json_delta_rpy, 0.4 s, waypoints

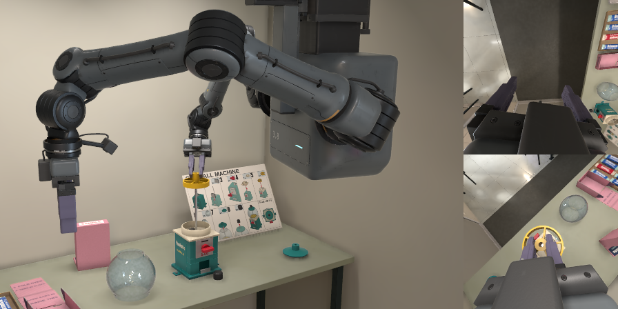R 144 -634 353, 23 60 -77, 93 -36 -1, 23. L 595 109 493, 0 0 -100, 0 -100 0, 94. Base. Camera 626 1193 864, -31 -92 -23, -95 31 1

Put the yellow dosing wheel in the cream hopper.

{"right": {"position": {"x": -0.2, "y": 0.3, "z": -106.2}, "grip": 0.00}, "base": {"forward": -0.1, "left": 0.2, "turn_left": 0.0}}
